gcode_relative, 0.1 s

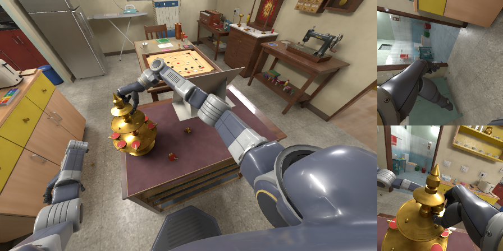R 582 98 1055, -35 44 -83, 17 90 40, 23, tips 15 21 124, 15 74 126, 7 44 74, -10 40 66, -21 39 60. L 431 468 761, -64 1 -77, -1 -100 0, 96, tips 15 12 123, 21 -106 124, 4 -106 125, -13 -107 122, -28 -104 102. Base. Head -20 50. Camera 107 -25 1437, 60 -22 -77, -34 -94 0

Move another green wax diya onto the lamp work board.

T1 G91 G1 X0.0 Y0.0 Z0.0 A0.0 B0.0 C0.0 S18.0
T1 M100 (thumb) 0.0 3.0 0.0
T1 M100 (index) 0.0 -3.0 0.0
